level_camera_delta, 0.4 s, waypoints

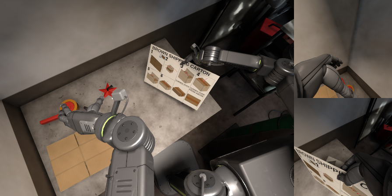R 262 733 487, -62 78 -8, 44 43 79, 0, tips 13 30 104, 17 40 104, 4 40 103, -12 39 102, -23 40 92. L -139 412 131, -27 67 70, 95 7 30, 81, tips 13 10 103, 18 -89 104, 3 -89 105, -11 -90 102, -24 -88 86. Base. Camera 1821, 8 94 34, 100 -8 0

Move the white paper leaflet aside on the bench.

R529500551525530498500t503529486i499483491m500497499r502494497l499499500 L500500500500500500500
